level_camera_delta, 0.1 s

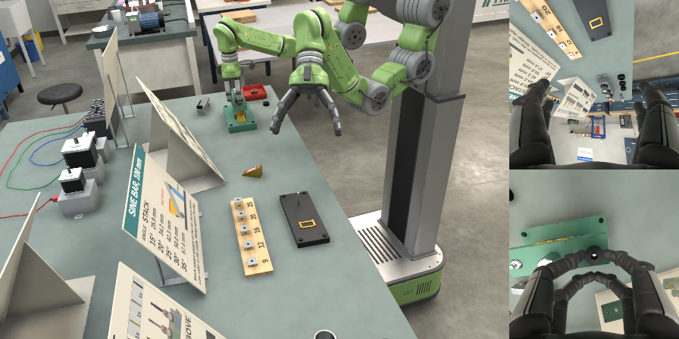R -128 611 1471, 0 100 0, 3 0 -100, 21, tips 19 -18 146, 18 19 146, -18 6 142, -18 -6 142. L 83 452 874, -14 77 -63, 98 0 -22, 126, tips 18 74 147, 18 -74 147, -18 -74 147, -18 74 147. Base. Camera 737, -5 54 84, 100 8 0

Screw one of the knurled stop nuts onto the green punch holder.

R503501509500557500485t500516493i500475489m500489494r500512494 L500500500 B500500500
